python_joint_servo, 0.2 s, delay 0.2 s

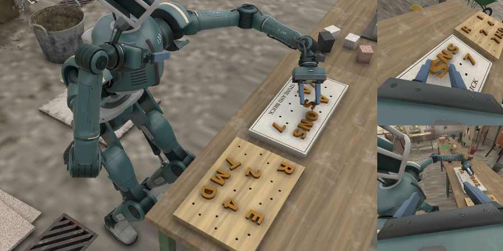R joints 78 44 -4 114 -50 93 -5, 279 -164 375, 2 93 -38, 99 3 13, 110. L joints 82 60 -80 76 -54 52 -53, 615 289 60, 48 -66 -58, -81 -59 0, 44. Torso joints 301. Base. Camera 947 -882 1020, -43 58 -69, 80 60 1
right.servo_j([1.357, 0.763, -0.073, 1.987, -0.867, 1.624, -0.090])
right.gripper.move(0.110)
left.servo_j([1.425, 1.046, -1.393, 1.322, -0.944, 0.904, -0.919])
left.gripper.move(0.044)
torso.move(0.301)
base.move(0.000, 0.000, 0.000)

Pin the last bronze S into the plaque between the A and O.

right.servo_j([1.355, 0.764, -0.071, 1.988, -0.866, 1.624, -0.091])
left.servo_j([1.389, 1.005, -1.347, 1.100, -0.878, 1.021, -1.094])
left.gripper.move(0.034)
